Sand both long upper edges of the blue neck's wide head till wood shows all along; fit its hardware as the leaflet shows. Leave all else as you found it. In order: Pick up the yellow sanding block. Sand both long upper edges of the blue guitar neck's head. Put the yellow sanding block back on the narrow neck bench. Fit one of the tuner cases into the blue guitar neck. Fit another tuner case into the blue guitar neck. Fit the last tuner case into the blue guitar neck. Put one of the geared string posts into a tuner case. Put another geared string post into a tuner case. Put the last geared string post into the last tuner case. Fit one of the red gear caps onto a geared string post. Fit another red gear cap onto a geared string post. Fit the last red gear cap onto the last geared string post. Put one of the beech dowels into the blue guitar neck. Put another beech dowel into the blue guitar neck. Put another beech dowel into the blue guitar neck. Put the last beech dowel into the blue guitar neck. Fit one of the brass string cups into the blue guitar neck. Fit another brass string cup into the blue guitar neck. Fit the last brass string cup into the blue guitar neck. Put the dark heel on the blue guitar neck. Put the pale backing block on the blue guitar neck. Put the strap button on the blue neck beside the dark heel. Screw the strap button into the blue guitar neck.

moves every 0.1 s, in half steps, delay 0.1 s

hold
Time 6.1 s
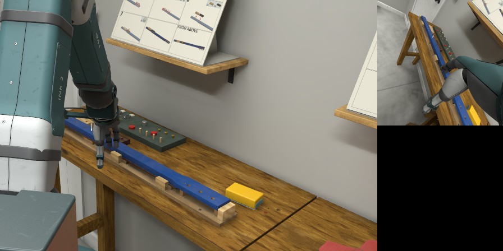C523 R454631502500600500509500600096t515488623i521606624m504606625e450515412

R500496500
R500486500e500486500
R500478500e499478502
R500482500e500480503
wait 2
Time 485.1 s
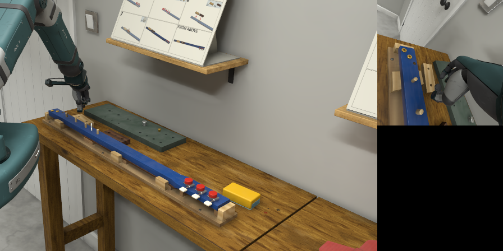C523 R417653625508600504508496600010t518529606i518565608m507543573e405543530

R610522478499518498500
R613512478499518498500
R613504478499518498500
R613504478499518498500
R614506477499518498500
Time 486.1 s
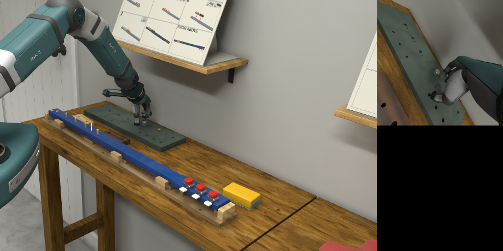C523 R473658614509600500538497593010t518529606i518565608m507543574e429551526

R566508488500510500500
R536510493
R515506497
R504502499
hold
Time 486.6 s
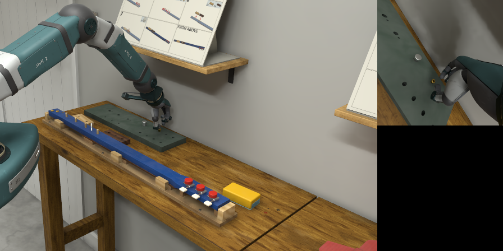C523 R485660612509600499543497590010t518529606i518565608m507543574e434555526

R500500500
hold
R493504504
R487508509500498500500
R489514509
R496520505
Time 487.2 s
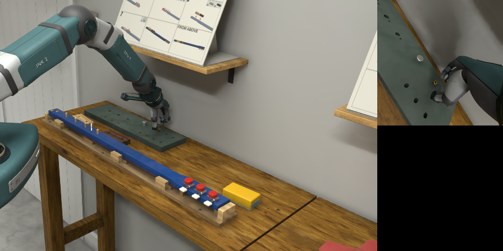C523 R483662614509600499542497591010t518529606i518565608m507543574e433556527

R500522500
R499520498
R499512498
hold
hold
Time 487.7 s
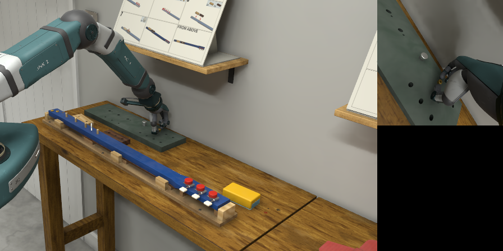C523 R483665614509600499542497591010t518529606i518565608m507543574e434559527

R500502500t500505500i500495500
hold
hold
Ri501495500
Rt500502500i501495500
Rt500498500
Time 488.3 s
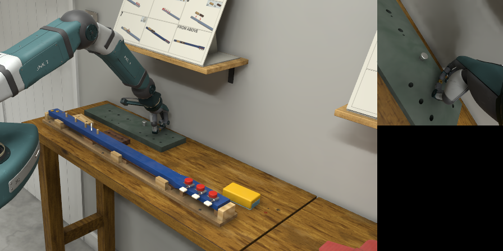C523 R483665614509600499542497591001t518534606i519558608m507543574e434559527

Rt500499500i499500500
Rt500501499i500499499m500500499
Rt501505498i501497498m500500497
Rt501505498i501496498
Rt501505498i501495498m500500497
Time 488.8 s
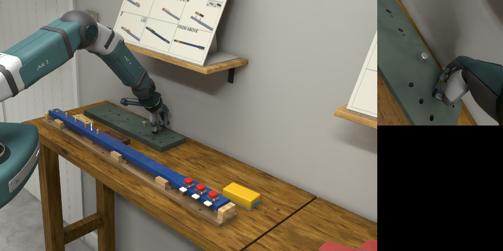C523 R483666614509600499542497591001t518534606i519557607m507544571e434559527

Rm500500497
Rt500504499i500496499m500500497
Rt500502500i500498500m500500497
Rt500501500m500500497
R500490500t500502499
